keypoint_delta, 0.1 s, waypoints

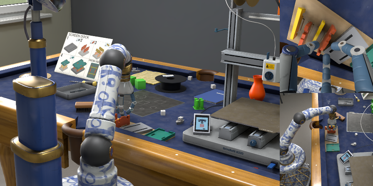R -68 715 1986, -1 100 -2, 77 -1 -64, 28, tips 0 -26 146, 17 10 145, -17 10 145. Base. Camera 794, 0 30 95, 100 -1 0

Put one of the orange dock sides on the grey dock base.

R500506499503500499496501505t500503501i499499502m501499502 B501499500
